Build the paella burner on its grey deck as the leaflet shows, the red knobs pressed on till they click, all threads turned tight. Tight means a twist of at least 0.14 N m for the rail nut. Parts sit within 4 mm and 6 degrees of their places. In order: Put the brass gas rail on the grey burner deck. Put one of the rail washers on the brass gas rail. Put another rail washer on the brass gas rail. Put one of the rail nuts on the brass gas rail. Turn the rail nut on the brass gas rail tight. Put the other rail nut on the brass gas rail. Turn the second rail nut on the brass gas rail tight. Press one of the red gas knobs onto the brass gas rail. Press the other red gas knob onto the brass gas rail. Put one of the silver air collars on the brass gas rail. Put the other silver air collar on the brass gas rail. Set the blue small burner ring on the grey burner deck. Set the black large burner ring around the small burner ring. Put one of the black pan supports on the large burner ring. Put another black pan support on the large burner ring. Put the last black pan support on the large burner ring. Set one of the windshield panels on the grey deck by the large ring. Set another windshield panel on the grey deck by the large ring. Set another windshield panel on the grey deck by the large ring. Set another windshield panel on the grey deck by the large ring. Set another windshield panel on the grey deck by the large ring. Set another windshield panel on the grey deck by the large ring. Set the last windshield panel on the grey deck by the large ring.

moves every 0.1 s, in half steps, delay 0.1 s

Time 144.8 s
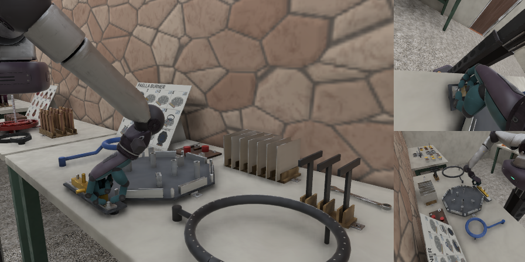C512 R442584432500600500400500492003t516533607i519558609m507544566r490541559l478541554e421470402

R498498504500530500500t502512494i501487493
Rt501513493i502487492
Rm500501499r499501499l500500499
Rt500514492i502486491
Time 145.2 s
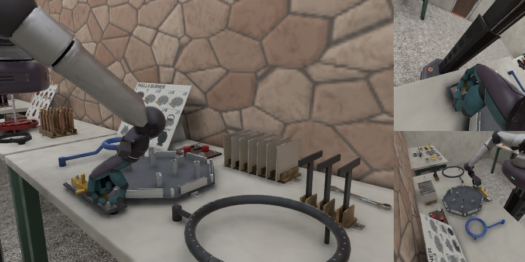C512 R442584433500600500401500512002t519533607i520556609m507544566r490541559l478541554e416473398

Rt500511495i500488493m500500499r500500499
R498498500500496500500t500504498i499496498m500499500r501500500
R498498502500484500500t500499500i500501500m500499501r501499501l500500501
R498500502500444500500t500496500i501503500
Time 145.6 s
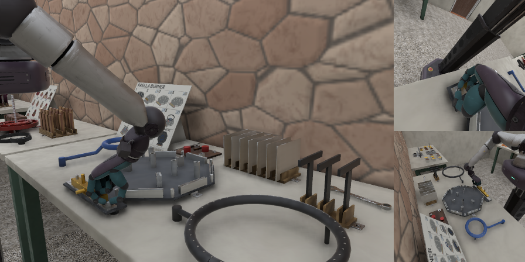C512 R442584433500600500401500511002t519533607i519557609m507544565r491542558l478541553e416473398

R498500500500400500500t500494501i500506500
R498498498500366500500t499496500i499509500m500500504r499500502l501499502e563464546
R494496499498350500500t499500499i498506499m500500506r499499504l501499504
R494496499498344500500i498502499m500500506r499501506e555456549
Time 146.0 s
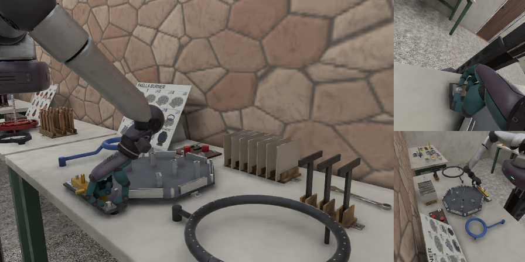C512 R442584433500600501408500461011t518528607i519564609m507543569r490541560l479540555e423470403

R498494498498342500500l500499503
R500496498500340500500i500499500m500500502r500500503l500500502e539452542
R500494500500348500500i500499500l500500501
R498494502500388500500
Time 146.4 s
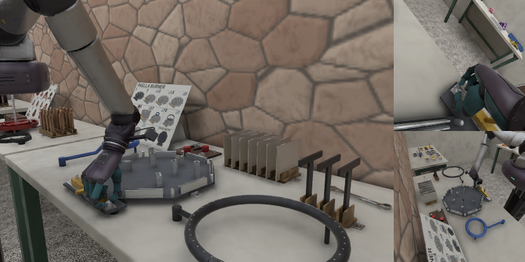C512 R442584432500600500469500405010t518530606i518565608m507543573r490541565l478539559e431462410

Rr500500501
R496496504500472500500l501500501
hold
hold
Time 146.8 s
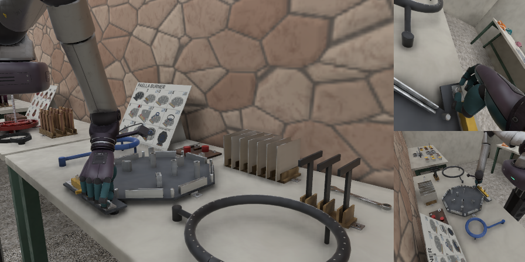C512 R442584432499600500507500400009t518530606i518564608m507543574r490540566l479539560e433458413

hold
Rt500504501i501495500
hold
Rt499504500i500495500
Ri500495500
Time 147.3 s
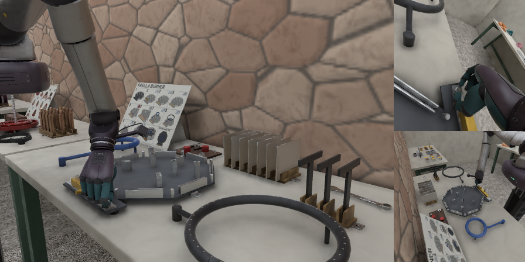C512 R442584432499600500507500400005t518532607i518561608m507543574r490540566l479539560e433458414

Rt499502500i500495500
Rt500501498i501497498
Rt501508495i502491494m500500498r500500498l500500498
Rt501515491i503486490m500500497r500500497
R498498500500508500500t501510494i502489493m500500497r500500497l501500497
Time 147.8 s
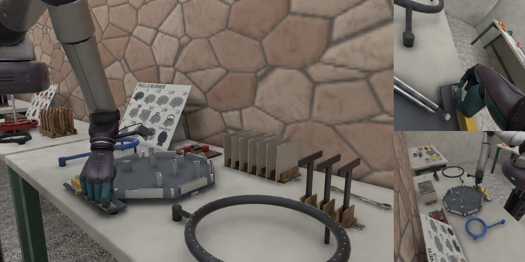C512 R442584432499600500507500400003t518533606i519558608m507543573r490540566l479539559e433458414

R498498500500550498500t500507496i501492495m500500497r500500497e491518487
R498498500500596498500m500500497r500500497l501500498
R498498502500634500500t500508496i502491495m500500497r500500497l500500498e472546467
R498498502500652500500t500510495i502490494m500500497r500500497l500500498
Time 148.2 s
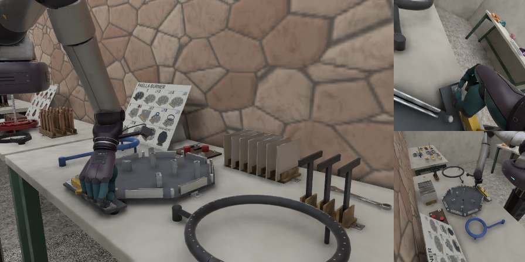C512 R442584432500600500487500401003t518533606i518558608m507543569r490540562l479540556e432460412

R498498502500660502500t501511494i503488493m500500497l500500498
R498498502500662502500t501513492i503486491m500500497r500501497l500501498e443554450
R500498502502664500500t502515491i501485489m500500497l500501498
R500498502502656500500t503517490i499484488m500501498l500501498
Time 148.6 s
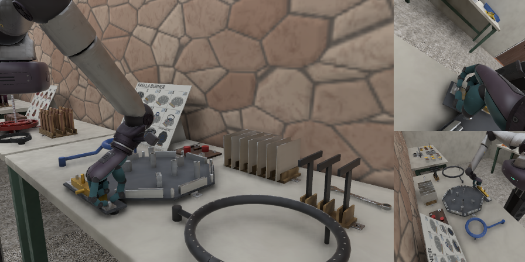C512 R442584433500600499418500443002t517533606i523557608m507544565r490540559l479540553e427467406

R500498502502616500500r499501499
Rt503519489i503482488m500501499l500501499
R498496502500530500500r500502499
Rt502517491i503484490
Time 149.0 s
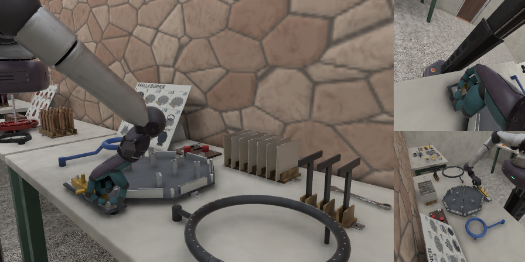C512 R442584433500600500400500508002t518534606i519557608m507545563r490541557l478541551e417472399

R498498502t501512494i502488493l500501499
Rt501509496i502491495r500501499
Rt500507497i501493497
R498498502500496500500t500502499i500498499l500499500
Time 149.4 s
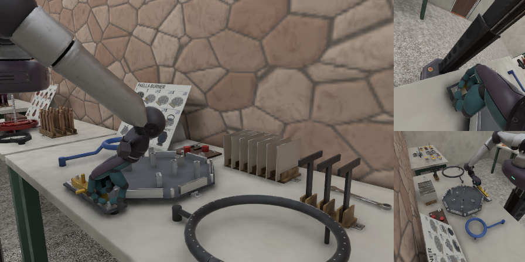C512 R442584433500600500401500513002t519534607i519557608m507545563r490543556l478542550e416472398

R498498502500484500500t499499500i499501500r500499501l500499501
R498498502500444500500t500496501i500503500
R498498500500400500500t500494501i499506500e554476535
R498496498500366500500t500497500i499507500m500499505r500500503l501499504
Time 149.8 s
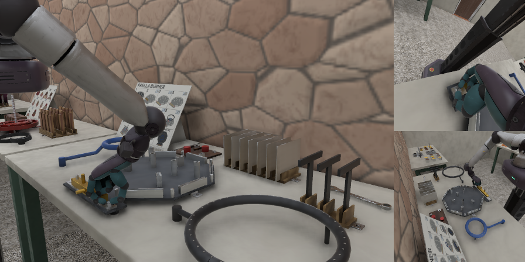C512 R442584433500600501400500504004t518532607i519558608m507545563r490543556l478542551e418472399

R496496498498350500500i499504500m500499506r500499505e564460552
R494496499498344500500t499501499m499500507r500498510l501497504
R498496498498342500500m499500506r500499506l501498503e549454547
R500496498498340500500m500500505r500499503l500499504
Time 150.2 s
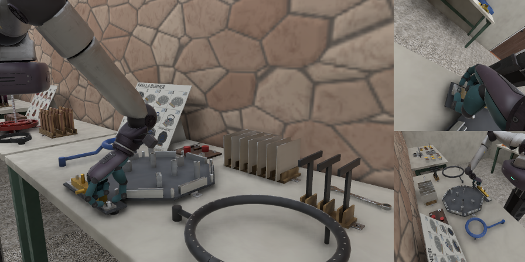C512 R442584432500600500425500434010t518529607i518564608m506544569r490541562l478540555e427466407

R500496500500348500500m500500502r500500501e530454535
R498494502500388500500m500500502
hold
hold
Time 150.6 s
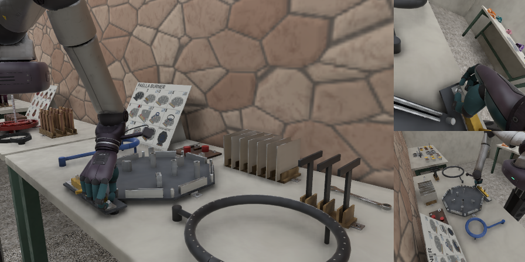C512 R442584432500600500495500400010t517529607i517564608m506544573r490540565l478539559e433459413

hold
hold
hold
Rt500505500i501494500
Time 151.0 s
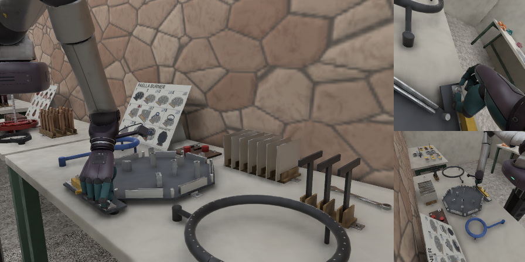C512 R442584432500600500507500400010t518529607i517564608m506543574r490540566l478539559e433458413

hold
Ri501494500
Ri501494500
Rt499497499i500494499
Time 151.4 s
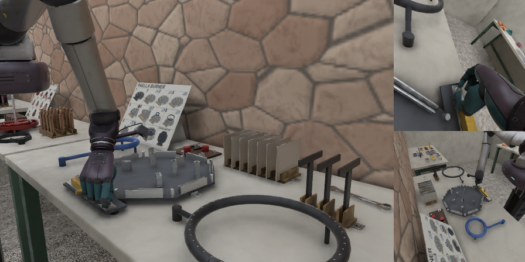C512 R442584432500600500507500400003t518533607i519558609m506543574r490540566l478539559e433458413

R498498500t500501498i501496497
Rt501510495i502490493m500500497r500500498l501501498
Rt502517491i504485489r500500497
R498498502500506500500i503485489m500500497l501501497
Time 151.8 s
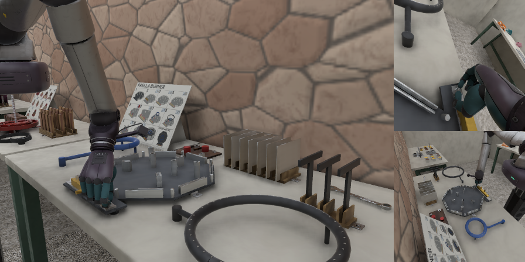C512 R442584432500600500506500400003t519533606i519557609m506544572r490540564l479539558e433458413

R498498500500548500500t500510494i503488492m500500497r500500497e493516491
R500498502500596500500t498506497i502492495m500500497r500500497l500500498
R500498502500634500500t498508496i502490494m500500497l500500498e475540468
R500498502500652500500t499510494i503488492m500500497r500500497l500500498
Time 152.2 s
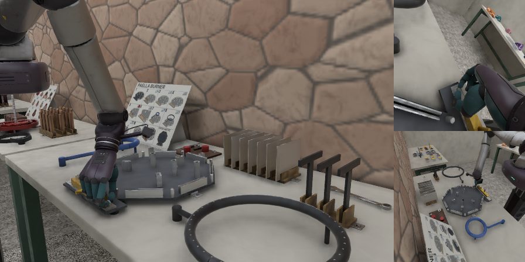C512 R442584432500600500478500402002t519533606i519557609m506544569r491540561l479540555e432460412

R498498504500660500500t500512493i503487491m500500497l500501498e455552454
R498498504500664500500t500514492i503485490m500500497r499501497l500501498
R500498504502664500500t501515491i504484488m500500497l500501498e428552441
R500498502502656500500t501516490i504483487m500501498
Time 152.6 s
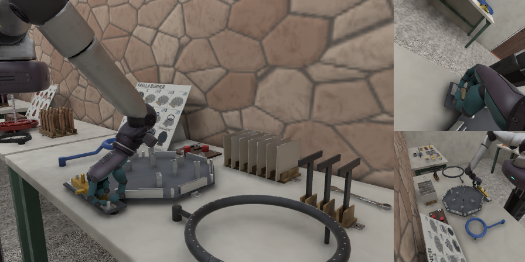C512 R442584433500600499412500452002t518533606i519557609m506544565r490541558l479541552e427467406

R500498502502616502500r500501499l500501499
Rm500501499
hold
Rr500502499
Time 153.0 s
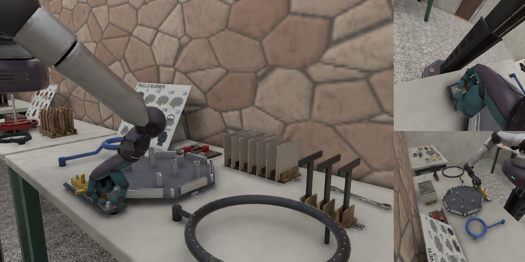C512 R442584433500600500400500509003t516534607i519558609m506545563r490542556l478542551e417472399

hold
hold
R498498500500498500500t503513493i503486491
R498498500500486500500t501504498i501495497
R498498500500446498500t500499500i500501500r500499500
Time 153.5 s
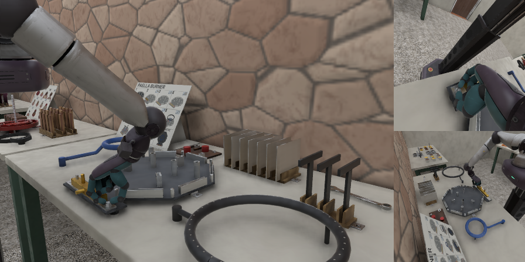C512 R442584433500600500401499511003t516533607i518558609m506545563r490543556l478542551e416473399

R496498498500402498500t500496501i500503500
R496498498500368500500t500494501i500506500e561466544
R496496498498350500500t500496500i499506500m500499505r500500504l501498503
R498496500498344500500t501500499m500499506r500499505l500499503
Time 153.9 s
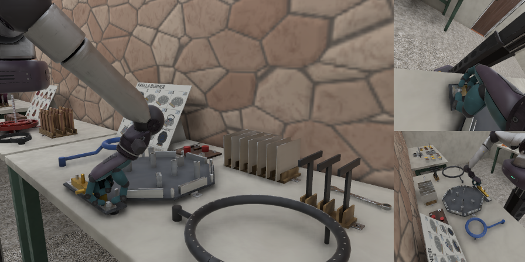C512 R442584432500600501404500471008t516530607i518561609m506545563r490542555l478542551e423469403

R500494498498342500500i500501499m500500506r500498507l500498505e549452547
R500496500498340500500i500500499m500500506r500500504l500499503
R500496500500348500500m500500505r500501503e530456537
R498494504500388500500r500500502l500500502
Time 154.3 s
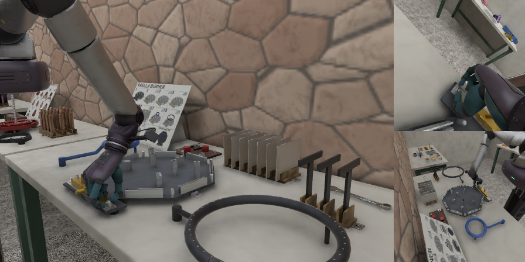C512 R442584432500600500459500409010t517529606i518564608m506544570r490541563l478540556e431462410

Rm500500502r500499503
R496496504r500499501
Rr500499501l501500501
R498498500500498500500l501500501
